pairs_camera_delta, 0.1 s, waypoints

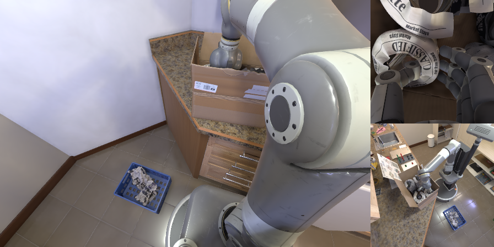R 144 -154 606, 0 59 81, 100 0 1, 21, tips 0 -23 176, 30 22 178, 0 22 178, -30 21 178. Base. Camera 1461, 0 -59 -81

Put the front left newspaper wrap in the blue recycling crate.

position x=-1 y=+0 z=+0 grip=-5 thumb thumb_x=+0 thumb_y=+3 thumb_z=-1 index index_x=+0 index_y=-2 index_z=-1 middle middle_x=+0 middle_y=-2 middle_z=-1 ring ring_x=+0 ring_y=-2 ring_z=-1 | base forward=+0 left=+0 turn_left=-0.1
